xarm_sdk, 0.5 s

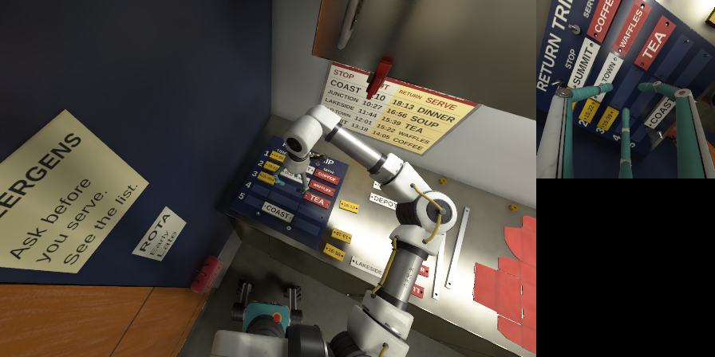R 583 -49 71, 2 -1 -100, -94 35 -2, 57, tips 0 -35 200, 30 17 200, -30 18 200. Base. Camera 215 2 820, 45 5 -89, 10 -99 0
arm.set_servo_cartesian([582.9, -49.4, 71.4, -178.7, -0.1, -110.3])
arm.set_gripper_position(275)
arm.move_thumb(0.0, -34.8, 199.7)
arm.move_index(29.7, 17.2, 199.5)
arm.move_middle(-30.2, 17.7, 199.6)
base.move(0.0, 0.0, 0.0)

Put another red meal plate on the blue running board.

arm.set_servo_cartesian([537.3, -213.7, 71.3, -179.3, -0.4, -110.3])
arm.move_thumb(0.0, -34.5, 199.7)
arm.move_index(29.8, 17.1, 200.0)
arm.move_middle(-30.2, 17.6, 199.7)
base.move(-0.1, 0.2, 0.0)
